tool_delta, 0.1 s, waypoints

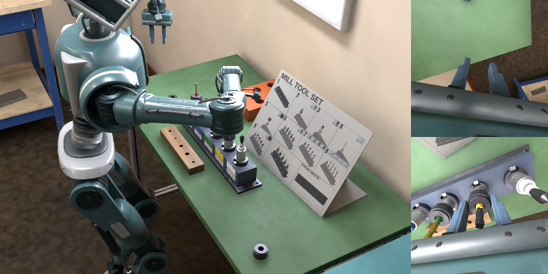R 76 1054 1389, 1 100 0, 33 0 -94, 40. L -185 987 1893, -1 100 0, -100 -1 9, 34. Base. Camera 2014, 0 61 79, 100 0 0

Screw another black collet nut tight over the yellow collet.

R499499500500499575490 L500500500500500500500 B500500500
